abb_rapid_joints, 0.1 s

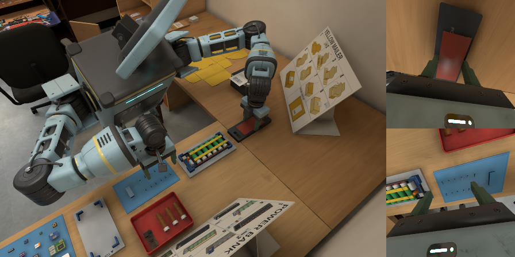R joints 131 35 -84 116 -79 96 -93, 436 -119 85, 0 0 -100, -9 -100 0, 92. L joints 143 60 -110 113 -81 85 -44, 475 313 30, -1 1 -100, 100 -8 -1, 55. Torso joints 324. Base. Camera 852 -282 802, -51 39 -77, 64 77 -4
T_ROB_R: MoveAbsJ [131.3,34.9,-84.4,115.9,-78.9,96.1,-93.1], vmax, fine, tool0;
T_ROB_R: g_MoveTo 92.1;
T_ROB_L: MoveAbsJ [143.3,60.4,-110.1,112.8,-81.2,85.2,-44.2], vmax, fine, tool0;
T_ROB_L: g_MoveTo 55.0;
Set_torso [324.2];
Set_base [0.0,0.0,0.0];

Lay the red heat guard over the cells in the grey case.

T_ROB_R: MoveAbsJ [131.3,34.9,-84.4,116.0,-78.9,96.1,-93.1], vmax, fine, tool0;
T_ROB_L: MoveAbsJ [144.6,58.5,-108.3,113.2,-79.2,86.5,-41.9], vmax, fine, tool0;
T_ROB_L: g_MoveTo 49.2;
